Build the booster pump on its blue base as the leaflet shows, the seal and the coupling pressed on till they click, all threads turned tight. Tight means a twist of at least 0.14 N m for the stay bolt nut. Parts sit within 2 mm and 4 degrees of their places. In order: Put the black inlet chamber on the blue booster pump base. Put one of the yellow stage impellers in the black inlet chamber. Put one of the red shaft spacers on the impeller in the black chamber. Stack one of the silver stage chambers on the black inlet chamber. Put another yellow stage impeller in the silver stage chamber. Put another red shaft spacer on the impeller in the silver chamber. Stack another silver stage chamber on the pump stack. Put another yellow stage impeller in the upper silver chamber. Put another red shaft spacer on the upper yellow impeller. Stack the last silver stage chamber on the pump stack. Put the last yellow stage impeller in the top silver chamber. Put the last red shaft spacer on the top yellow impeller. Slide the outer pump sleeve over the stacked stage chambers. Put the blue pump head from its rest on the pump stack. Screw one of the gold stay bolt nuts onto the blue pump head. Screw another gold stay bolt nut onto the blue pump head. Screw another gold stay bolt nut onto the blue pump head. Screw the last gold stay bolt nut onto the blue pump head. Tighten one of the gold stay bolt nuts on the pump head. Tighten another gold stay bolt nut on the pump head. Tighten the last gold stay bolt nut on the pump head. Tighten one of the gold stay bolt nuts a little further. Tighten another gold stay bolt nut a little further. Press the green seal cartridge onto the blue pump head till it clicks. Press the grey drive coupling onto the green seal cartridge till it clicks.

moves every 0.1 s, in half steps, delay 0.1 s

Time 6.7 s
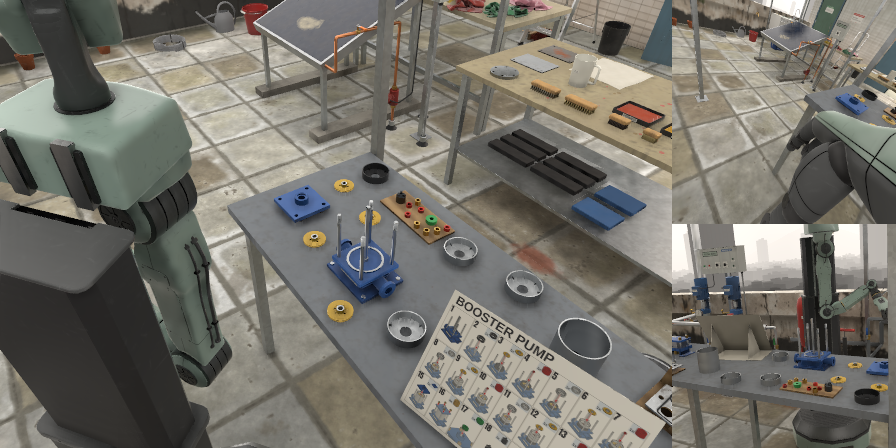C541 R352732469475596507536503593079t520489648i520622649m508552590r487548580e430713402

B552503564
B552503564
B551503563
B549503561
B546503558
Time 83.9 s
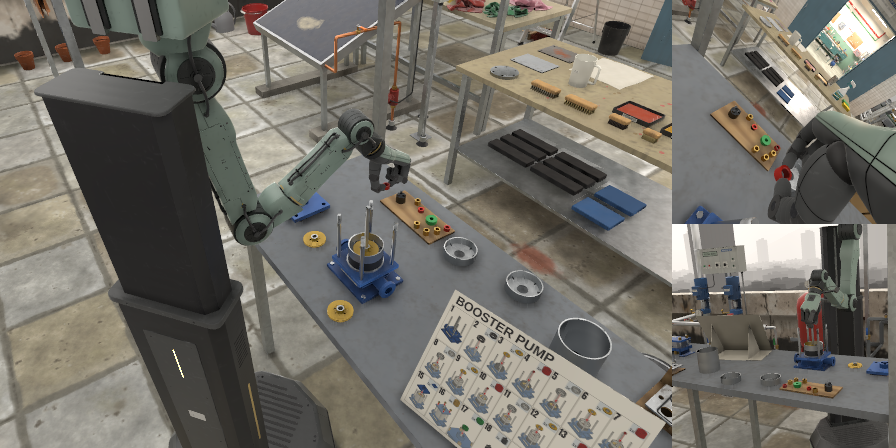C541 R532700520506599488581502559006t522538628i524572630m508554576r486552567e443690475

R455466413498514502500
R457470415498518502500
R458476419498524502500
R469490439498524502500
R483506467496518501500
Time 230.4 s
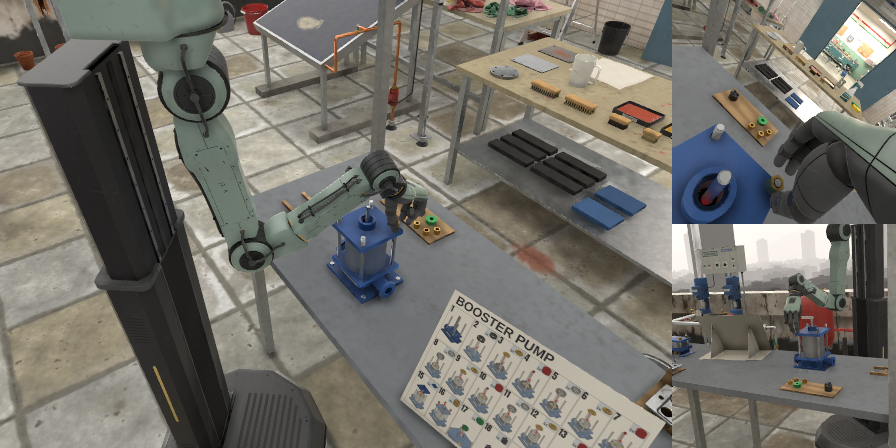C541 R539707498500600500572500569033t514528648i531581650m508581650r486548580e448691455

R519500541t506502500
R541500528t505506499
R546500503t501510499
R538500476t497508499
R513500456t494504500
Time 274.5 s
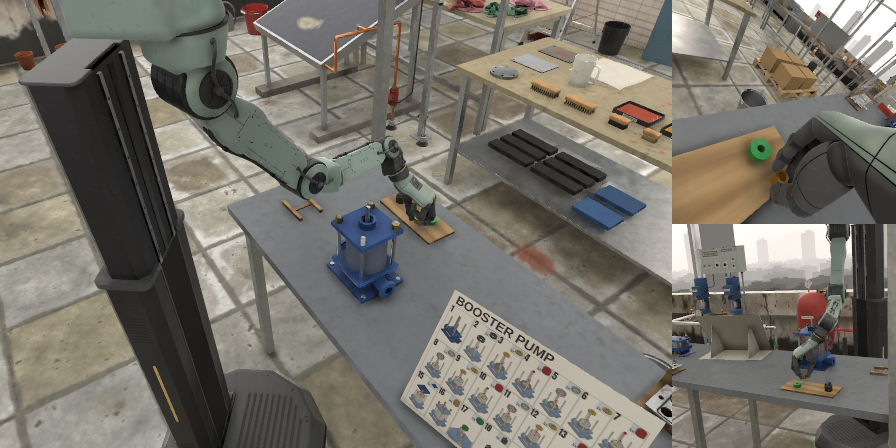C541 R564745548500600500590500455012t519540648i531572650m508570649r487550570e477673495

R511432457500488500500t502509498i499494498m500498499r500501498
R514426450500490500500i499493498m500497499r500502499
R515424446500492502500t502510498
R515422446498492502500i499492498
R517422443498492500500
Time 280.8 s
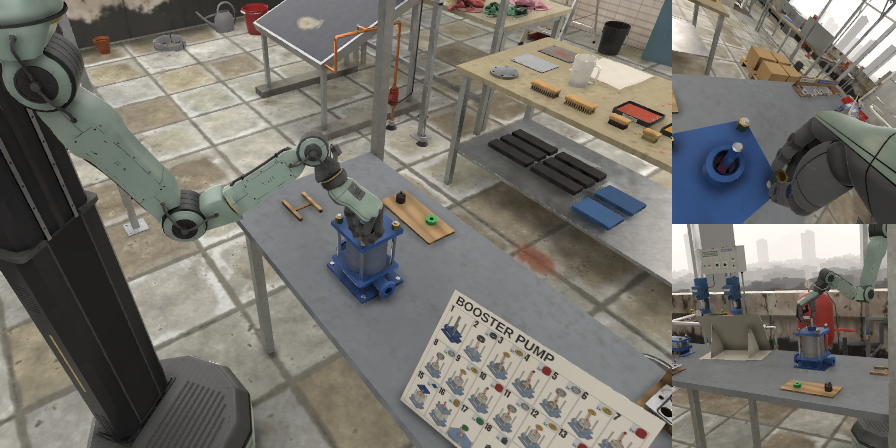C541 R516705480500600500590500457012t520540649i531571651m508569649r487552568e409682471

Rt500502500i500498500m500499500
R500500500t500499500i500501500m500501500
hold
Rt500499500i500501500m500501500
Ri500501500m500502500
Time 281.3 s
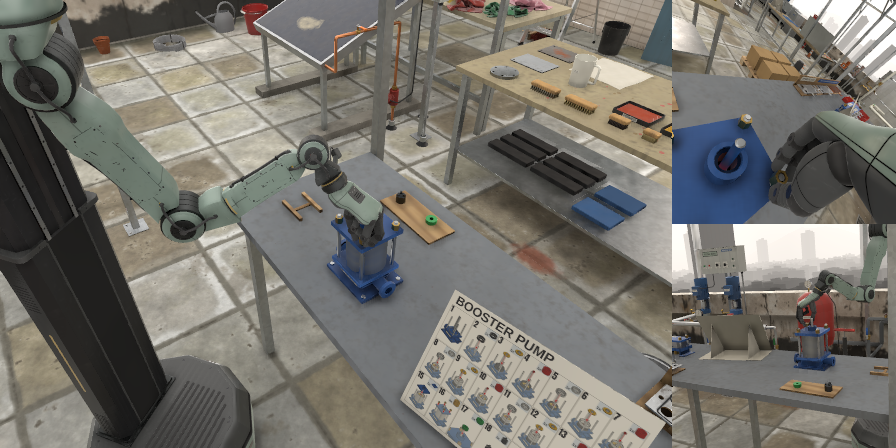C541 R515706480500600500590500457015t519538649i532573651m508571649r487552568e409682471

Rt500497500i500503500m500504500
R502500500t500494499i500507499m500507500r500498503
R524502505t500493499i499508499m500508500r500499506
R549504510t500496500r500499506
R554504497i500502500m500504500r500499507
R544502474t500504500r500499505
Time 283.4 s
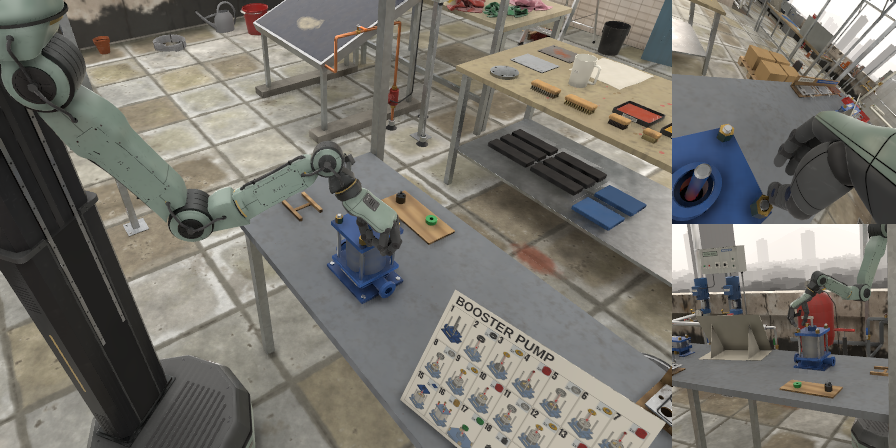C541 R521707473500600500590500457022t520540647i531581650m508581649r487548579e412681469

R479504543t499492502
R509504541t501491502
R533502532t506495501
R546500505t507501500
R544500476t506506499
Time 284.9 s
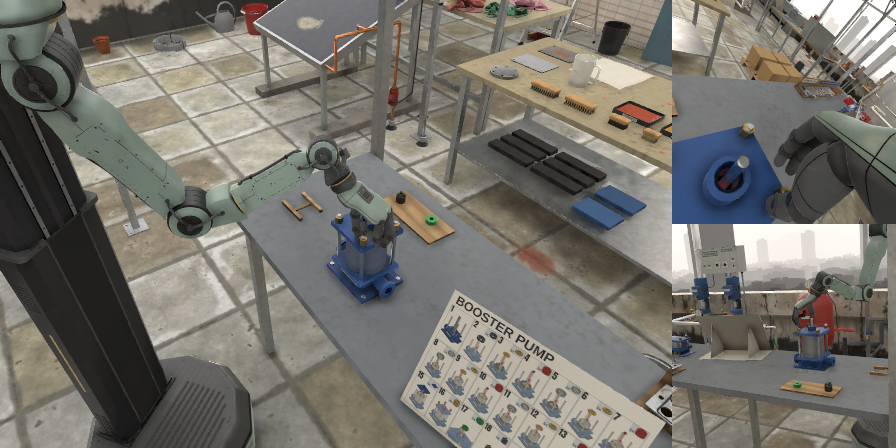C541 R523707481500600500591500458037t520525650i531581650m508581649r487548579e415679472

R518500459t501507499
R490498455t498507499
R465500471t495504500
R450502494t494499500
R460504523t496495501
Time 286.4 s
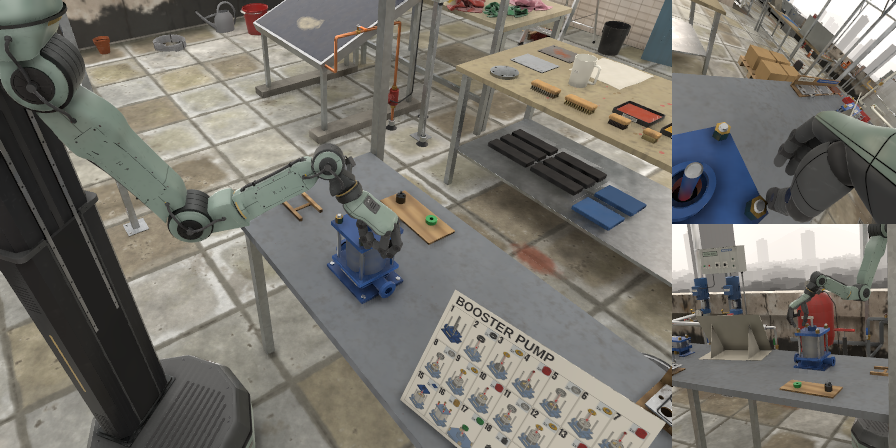C541 R521707472500600500590500457030t520532649i531581650m508581649r487548579e412681468

R483502546
R514502546
R540500534
R553498507t508506500
R550498477t506511499
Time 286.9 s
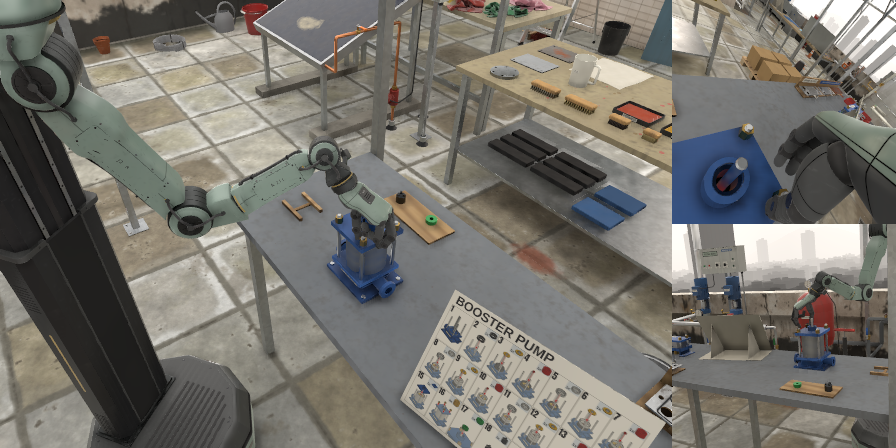C541 R524707481500600500591500458036t521525650i531581650m508581649r487548579e416678472

R523500454t502510499
R491498449t499503499
R461498469t498499500
R449498501t497498500
R461500529
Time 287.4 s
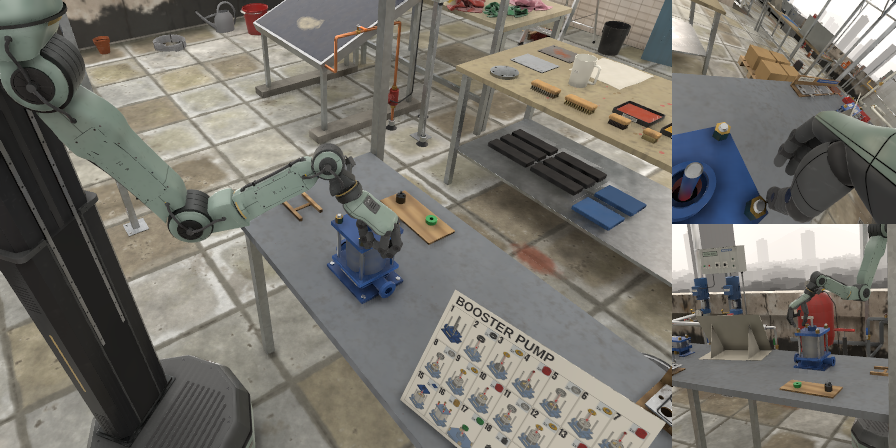C541 R521707472500600501590500457029t520533649i531581650m508581649r487548579e412681468

R483502546t499499500
R516502546
R540500536t507498501
R553498509t510504500
R553500479t510512499
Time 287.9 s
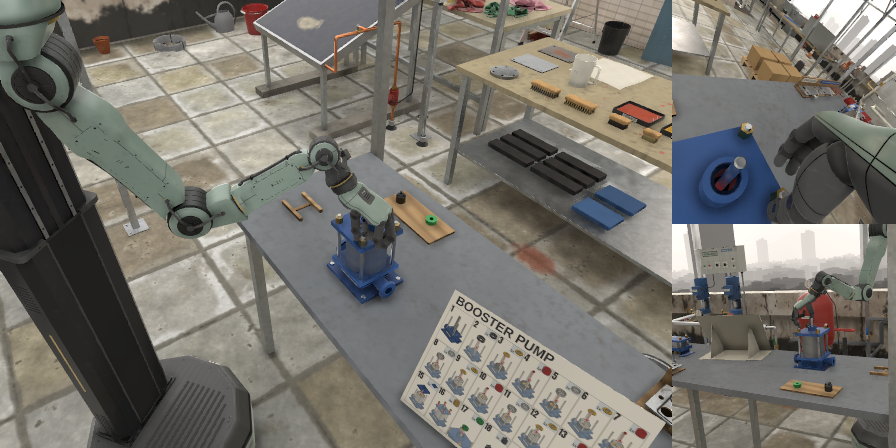C541 R524707481500600500591500458040t520522650i531581650m508581649r487548579e416678472

R527500455t504513498
R491498449t500506499
R460498468t497500500
R449498499
R462500531
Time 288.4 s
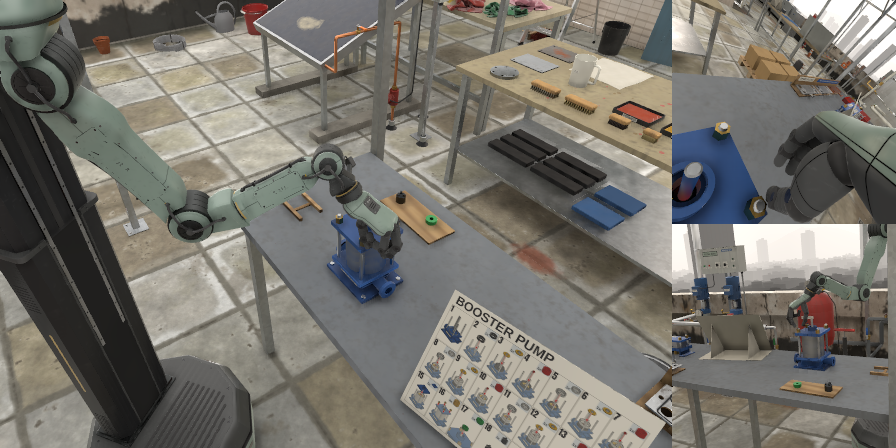C541 R521707472500600501590500457029t521533648i531581650m508581649r487548579e412681468

R484502548
R516502546
R541500538t508494502
R551498520t516496502
R551500497t522503502
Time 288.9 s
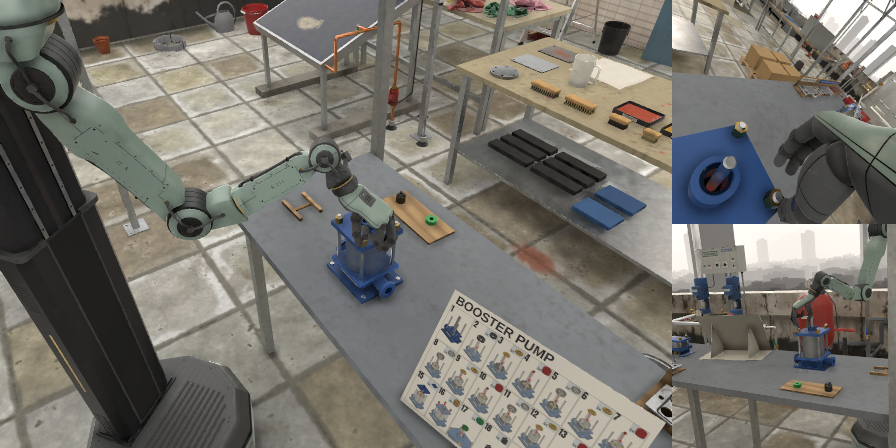C541 R523707478499600500591501458041t500521647i531581650m508581649r487548579e416678471

R532500479t527511502
R506500470t530518501
R477502480t529518499
R455500499t511508499
R449498527t496499500
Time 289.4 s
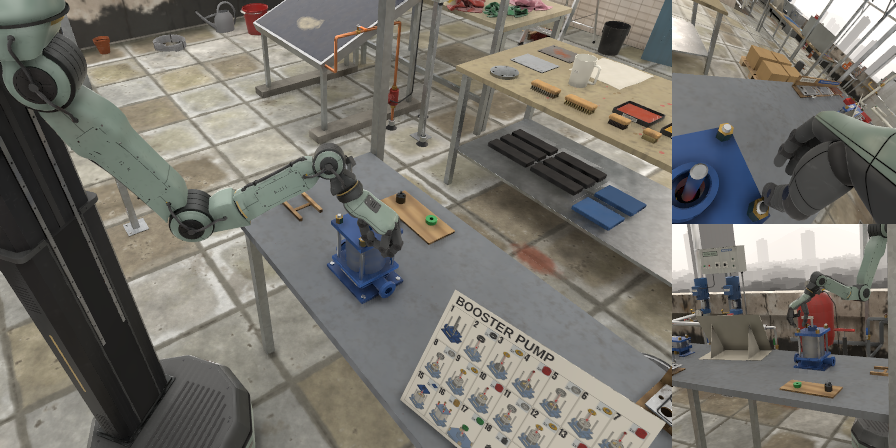C541 R522707473500600500591500458019t532542646i531581650m508581649r487548579e412680468

R452502553t493490503
R469502547t491477506
R480506529t494467509
Rt495458510
Rt496452510
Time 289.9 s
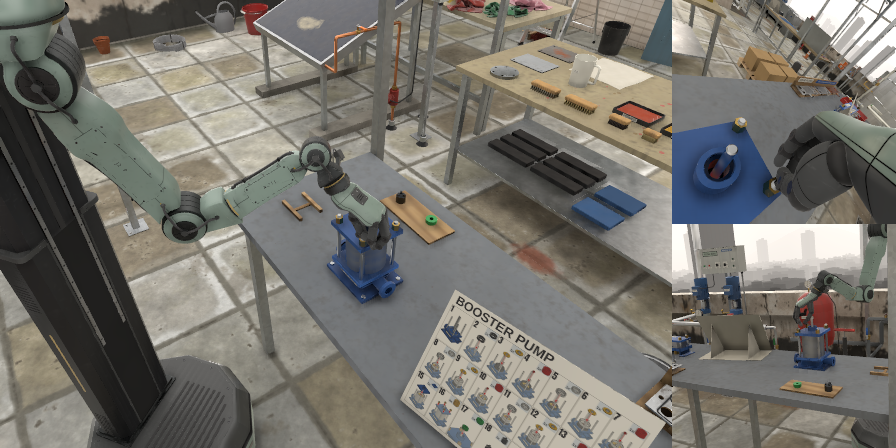C541 R518706478501600500590499457002t521560640i531581650m508581649r487548579e409682470

R481508516t497446509
R479500517t497441509
R479488517t498437508
R477478517t499437507
R471476516t500441505
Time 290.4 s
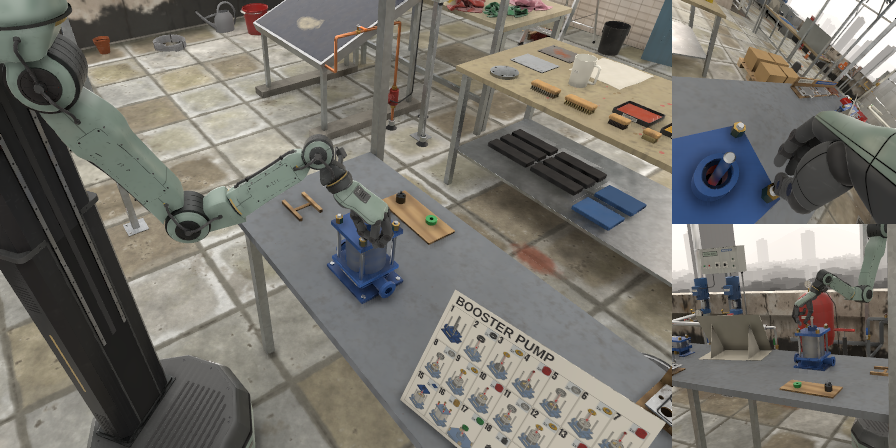C541 R516703480500600500590500457055t519507650i531581650m508581649r487548579e411681471

R487500505t500492500
R503518497t500526500
R509532492t500531500
R505526495t500521499
R498512500t500510499
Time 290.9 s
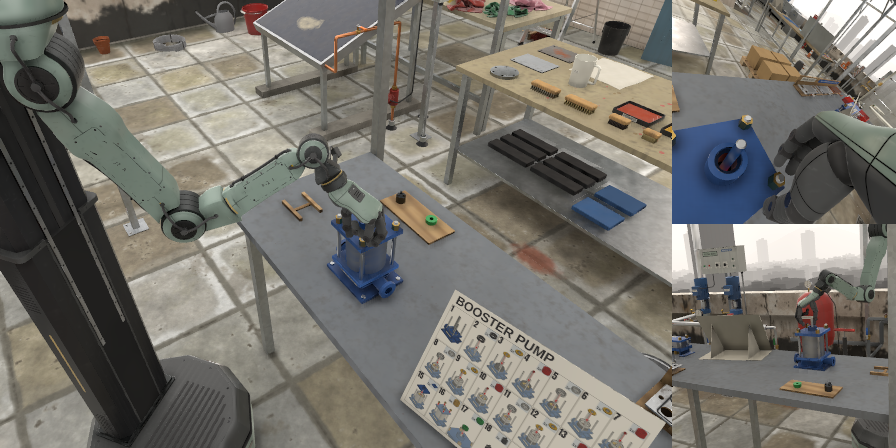C541 R516707480500600500590500457034t520527649i531581650m508581649r487548579e408682471

hold
R499498504
hold
hold
hold
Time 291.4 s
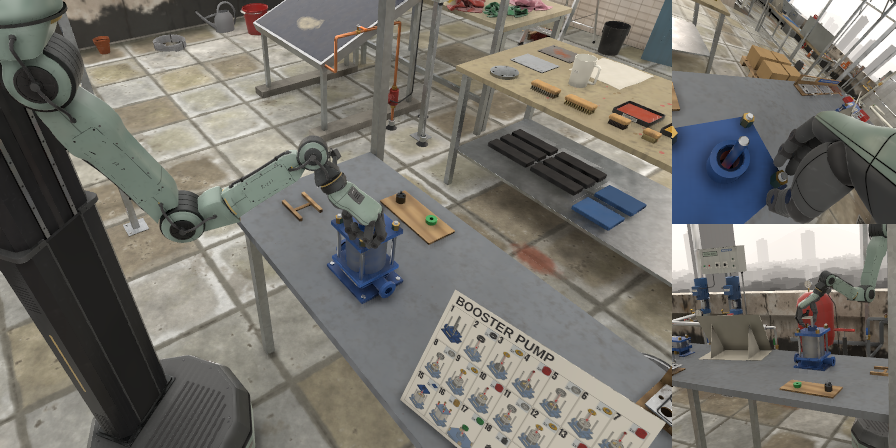C541 R516707480500600500590500457031t520531649i531581650m508581649r487548579e408682471

R498502500500518500500
R498504498500534500500t500501500i499498500
R500502500498526500500t500505500i499495500m500496501
R502502500t500508500i500492500m500492501
Rt500511500i500495500m500490500
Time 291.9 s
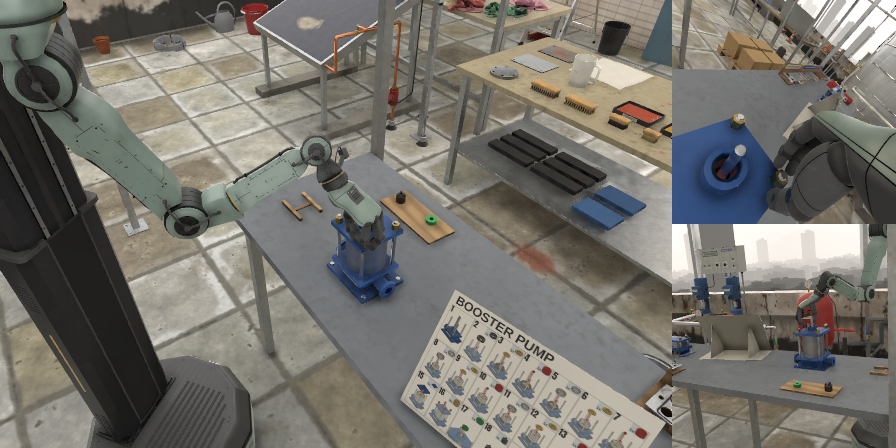C541 R515708480500600500582500442023t520535649i531576650m508577650r487548579e410681473

Rt500505500i500495500m500495500
Rt500504500i500495500m500495500
Rt501515494i499491497m500493496r500500499
Rt503531487i497484494m499486493r500500496
Rt502526490i497488495m500490494
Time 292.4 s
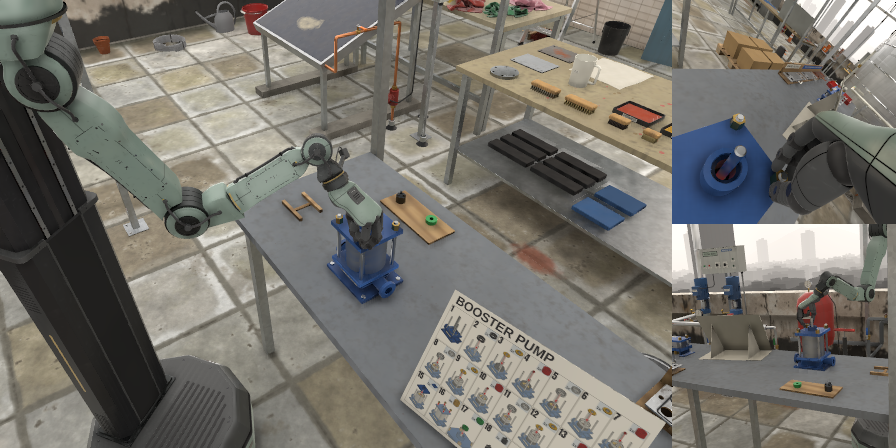C541 R515708480500600500582500443009t520542648i531571650m508569649r487548578e410681473

Rt502524491i498488496m500491496r500500496
R500496498500504498500t503527489i497486495m500489495r500500497
R502498500500530500500r500500497
R502498500500558500500t504529488i497485494m499488494r500501497
R502498500500568500500t504530487i497484494m500487494r500501497
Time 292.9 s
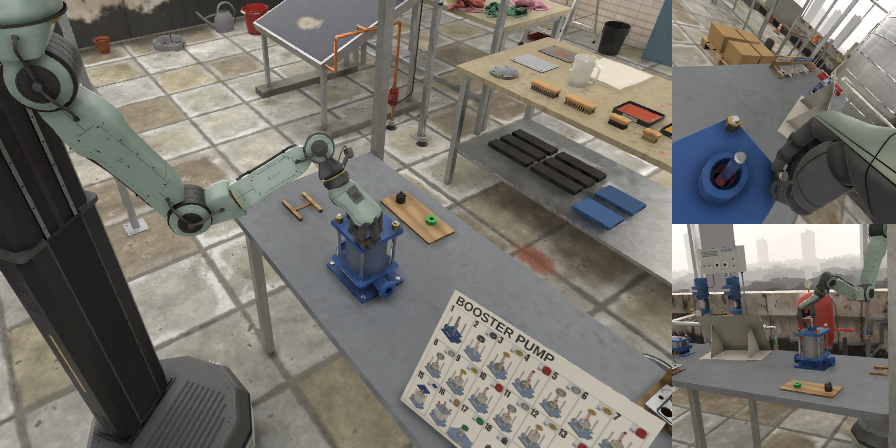C541 R515708480500600500562500422008t519543648i531571650m507569649r487549572e414679476

R502498500500566500500t504529488i497485494m500488494r500501497
R502498498500540500500t505527489i497486495m500489495r500501497
R502498498500514500500t505526490i497487495
Rt505525491i497488496m500490496r500501498
Rt505523491i497489496r500502498
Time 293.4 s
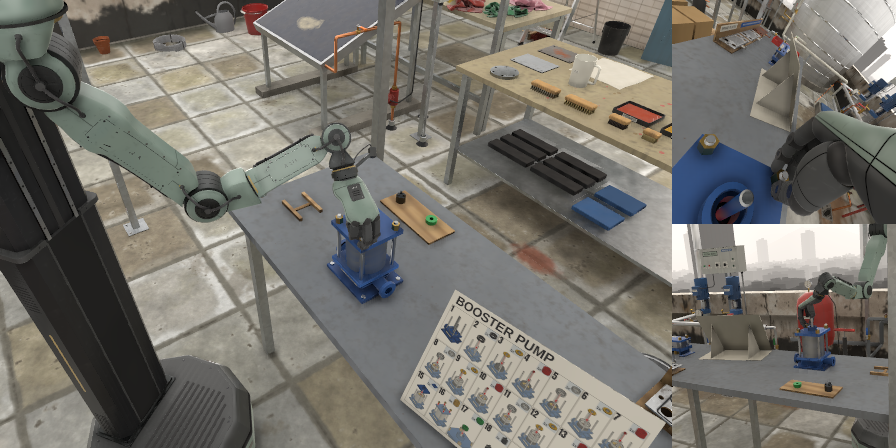C541 R515708480500600499541499409008t518543648i532570650m508569649r487550569e421674480

Rt504517494i497492497m500493497r500501499
Rt501506498i499497499m500498499r500500501
Rt499500500i500500499m499500500r500499501
R500498498i501500500m500501500r500499501
Rt500500499i500501500m500501500
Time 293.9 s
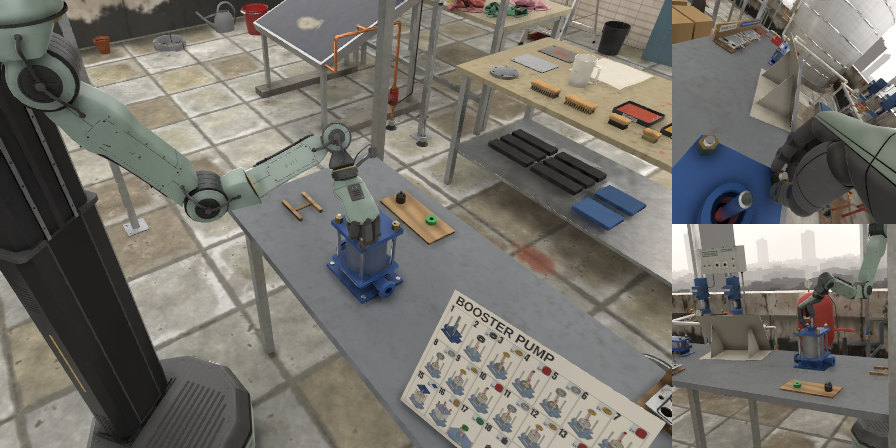C541 R516708480500600499541499409012t518540649i533572650m508570649r487550569e421674480

Ri500501500m500502500
Rt500498500i500503500m500504500
Rt501494500i499507500m500508500r500499503
Rt501491500i499509500m500509500r500499506
Rt501493500i499506500r500498507
Rt501497500i499502500r500499507
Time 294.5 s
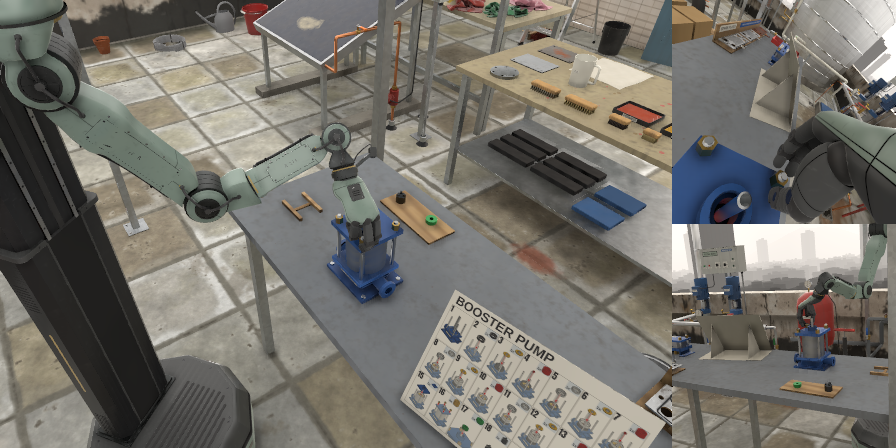C541 R516708480500600499541499409031t519531648i531581650m508580649r487548575e421674479

Rr500499505
hold
Rr500500502
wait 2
R500500500502468500500
R500500502502438500500
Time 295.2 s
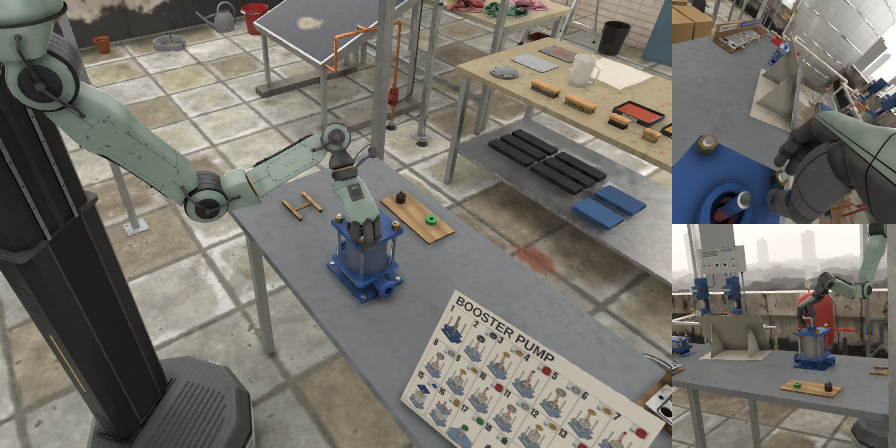C541 R516708480500600500544500410030t519531648i531581650m508581649r487548580e419676478

R496500499500428500500
R496498499500428500500
R498500498502428500500
R500500498502428498500
R502500498502428498500
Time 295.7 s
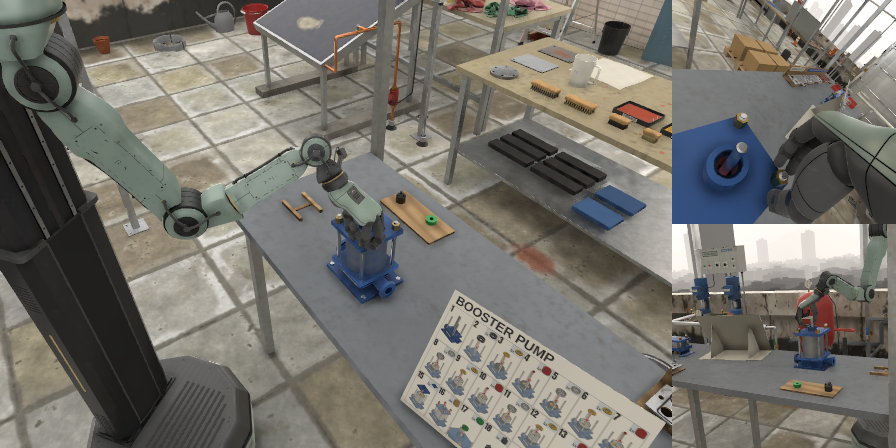C541 R515708480499600500591501459030t519531648i531581650m508581649r487548580e407683470

R500500498502432500500
R500500498502458500500t500503500i500496500m501496500
R500500500502486498500t500507500i500493500m501493500
Rt500510500i500490500m500490500
Rt500509500i500496500m500496500
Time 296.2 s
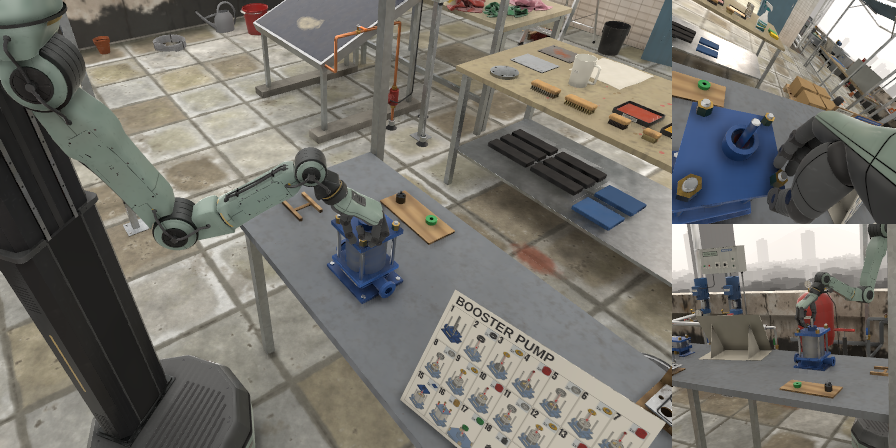C541 R515708480501600500600499498021t520536648i531576650m509576649r487548580e406684466

Rt500502500i500495500
Rt500502499i499497499m500497499
Rt502520493i498488496m499488495r500501497
Rt504531487i497483493m499483492r500500496
Rm499485493
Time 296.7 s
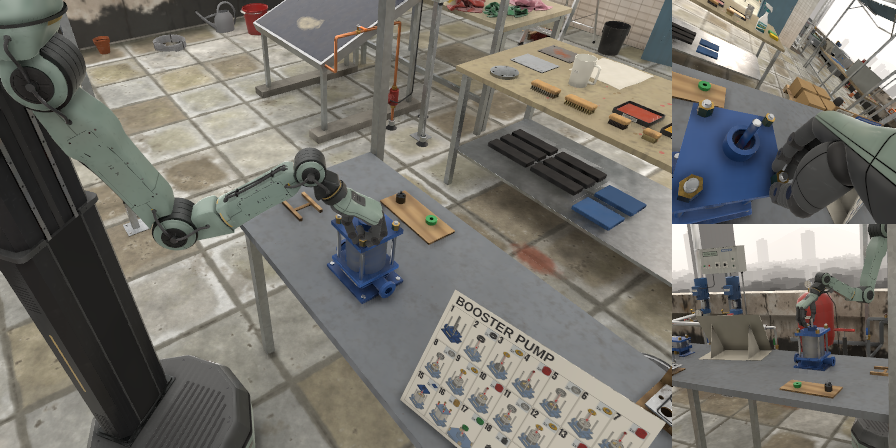C541 R515708480501600500600499497010t520542648i531570649m508571649r487549577e406684466

Rt504530488i497484494r500500497
R500498500t503529488m499485494r500500497
R500498500500504502500r500500497
R500498500500528502500t503527489i497485495m499486494r500501497
R500500500500554500500t503525490i497486495m500488494r500501497
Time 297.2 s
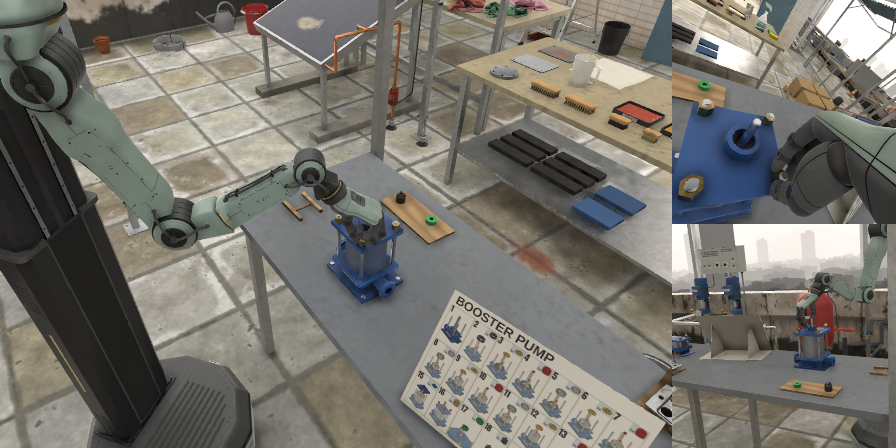C541 R515708480500600501600500493008t519543647i531570650m507570649r487548573e406684467

R500500500500566500500t504523491i497487495r500501497
R500500500500566502500t504521493i497489496m500490496r500501497
R500500500498544502500t506520493m500489495r500501497
Rt508522492m499487495r500501498
R497498497500504500500t510524491i497489496m500487494r500502498
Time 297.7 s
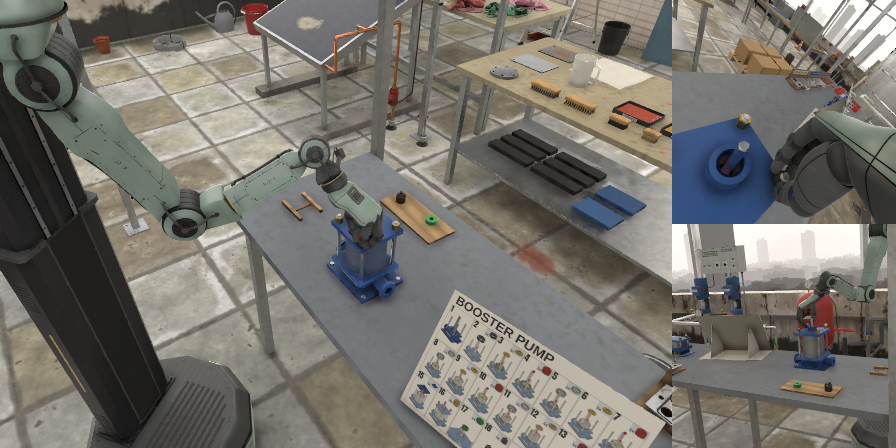C541 R516708481500600500585500447009t514542647i531568649m508572650r487550568e410681472

Rt511524491
R499500496500500500500t511523492
hold
Rt510519493i497491496m499489495
Rt504508498i499496499m499495498
Rt499500500i500501500m500501500
Rt500499500
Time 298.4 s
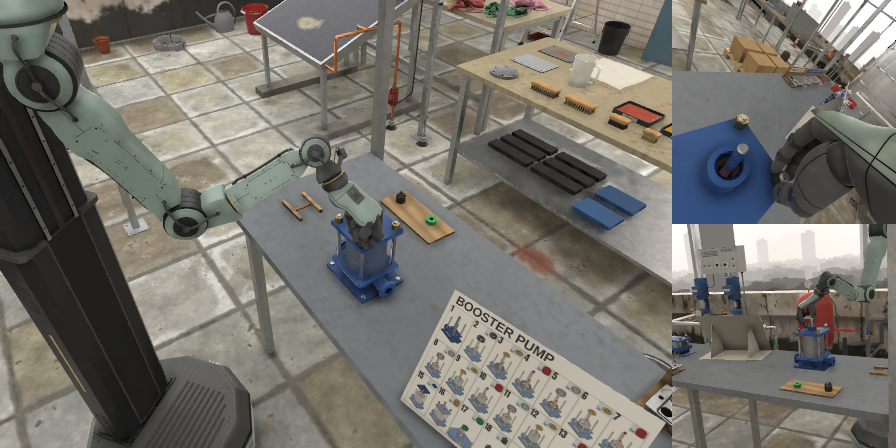C541 R516708480501600500584500446011t514541648i532570650m508572650r487552567e410681472

R498500498
Ri500500499m500501500
Rt500498500i500501500m500503500
Rt501494500i499507500m500506500r500499502
Rt503490501i500510500m500507500r500498506
Rt504493501i499509500r500499507
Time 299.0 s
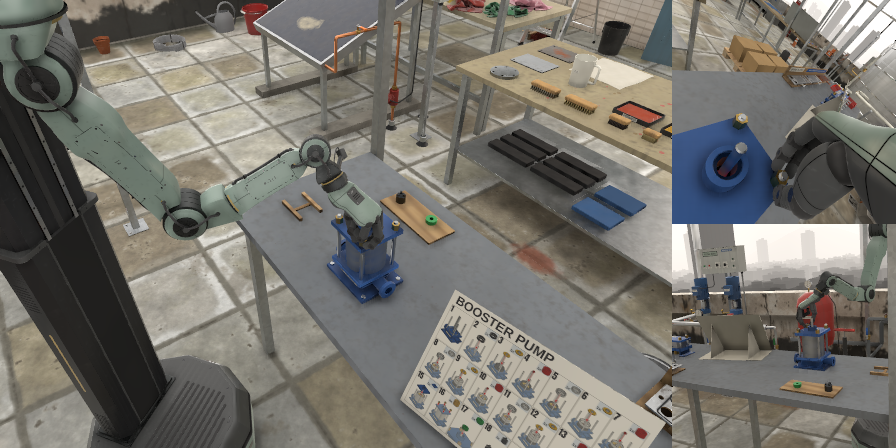C541 R515708480500600500584500446020t515537648i531575650m509577650r487552568e409682472

Ri499504500r500499506
Rt502500500i499500500r500499506
Rr500498505
Rt501500500r500498504
Rr500499502
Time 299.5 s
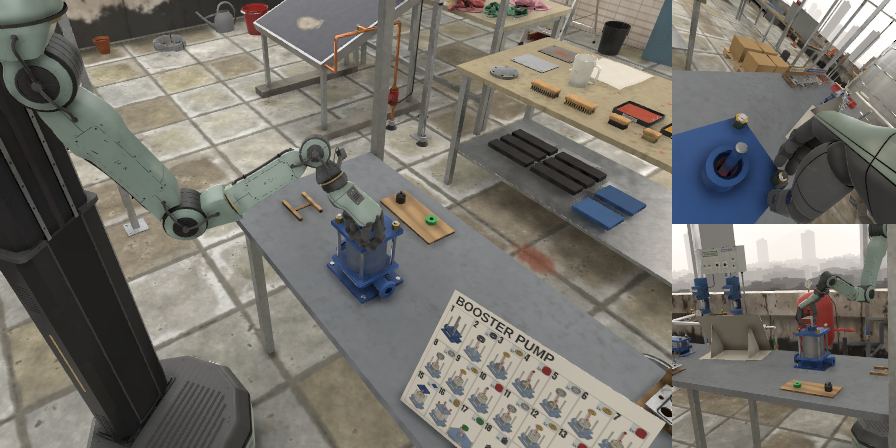C541 R515708480500600500584500446030t519532648i531581650m509581650r487548579e409682472

hold
hold
R500468500500504500500
R501436504500510500500
R505420522500514502500
R509420543500518502500
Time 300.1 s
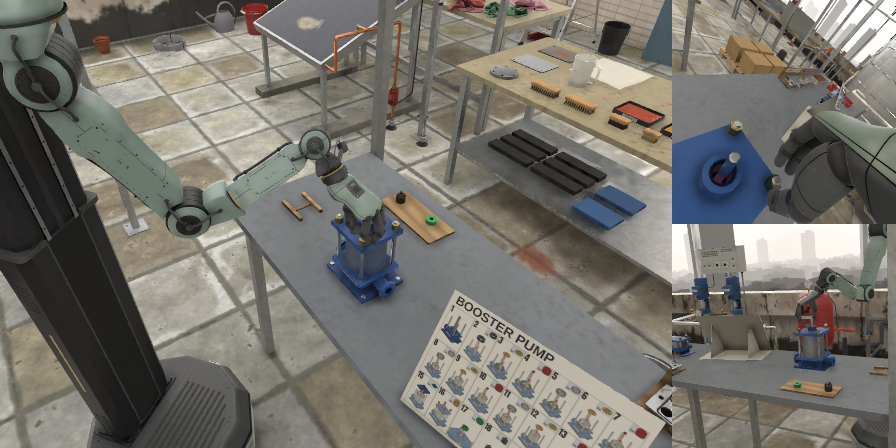C541 R515699481501600500581500442030t519531648i531581650m509581650r487548579e415678475

R515442570498518500500
R520470594498516502500
R522492602500514502500
R519508600500514500500
R517532590500516500500
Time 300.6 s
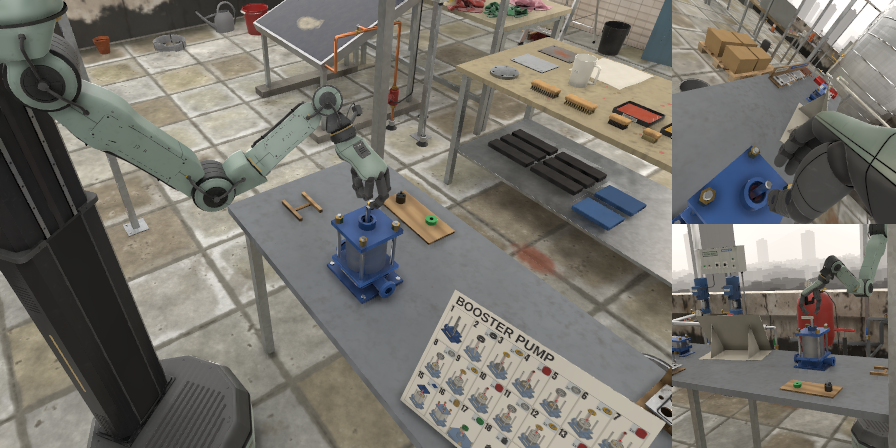C541 R520689504500600500571500430030t519531648i531581650m509581650r487548579e426667490

R514552577502516500500
R508562545502514500500
R504560518500510500500
R500552502
R500540498502500498500
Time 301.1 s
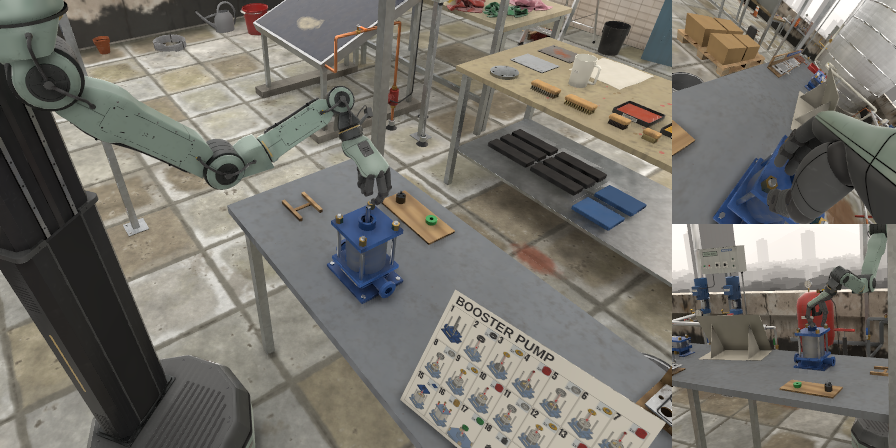C541 R523703518499600499562500421030t519531648i531581650m509581650r487548579e428663497

R500524498
hold
hold
hold
R498500498500484500500
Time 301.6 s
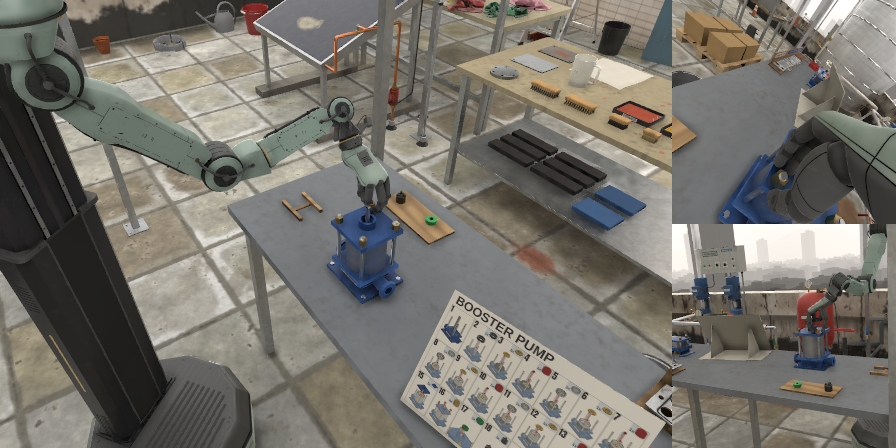C541 R523708518500600500562500421030t519531648i531581650m509581650r487548579e427664496

R497500497500470500500t500501500i500499500m500498500
R499500496502480500500t500505500i500495500m500495500
R500500498502494500500t500508500i500492500m500492500
Rt500510500i500490500m500495500
Rt500504500i500495500m500495500
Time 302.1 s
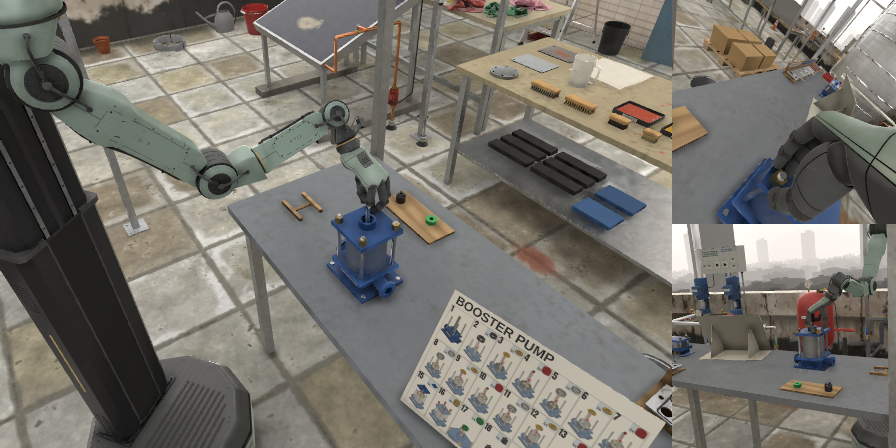C541 R523708517500600501572500431019t519537649i531575650m509575650r487548579e424667493

Rt500503500i500501500m500495500
Rt501507497i499495498m499496498
Rt503524491i498486495m499490495r500501497
Rt504530487i497482494m499487493r500500496
Rt504529488m499489495
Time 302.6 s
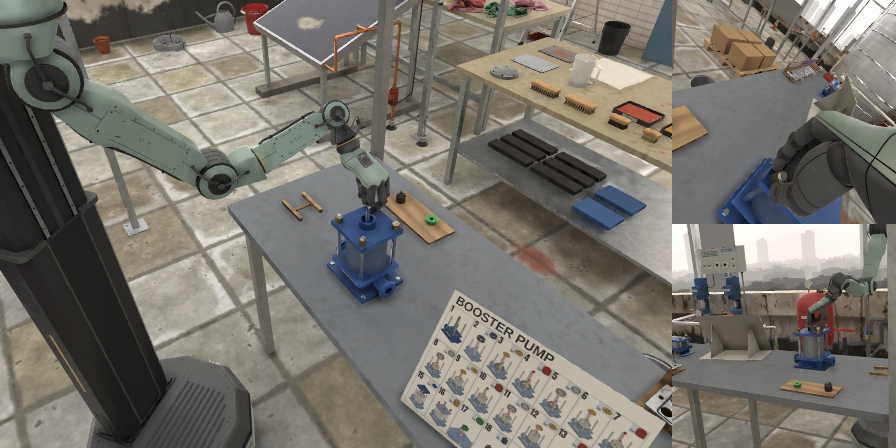C541 R523708518500600501572501431010t519542648i531573650m508569648r487549578e424668493

R500498500500504500500t504530487i497482493r500500497
R500498500500530500500r500500497
R502498500500556500500t504528489r500500497
R502498500500564500500r500501497
R502498500500560502500t504530487i495482493m500490495r500501497
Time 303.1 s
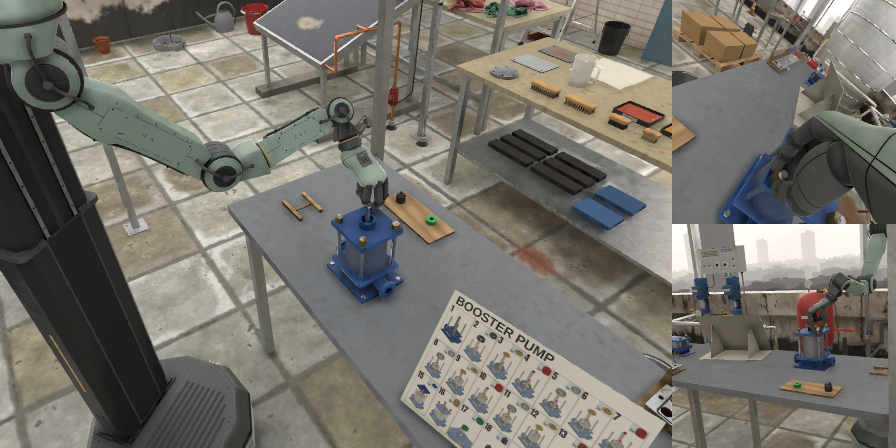C541 R522708518501600500544500410007t519543647i533571650m507568648r487549572e431659499

R502498498500542502500t505531486r500501497
R502498498500518500500r500501497
R502498498500504500500t504529488m501491496
Rt504528488i496482493r500501498
Rt504526489i496483493m501492496r500502499
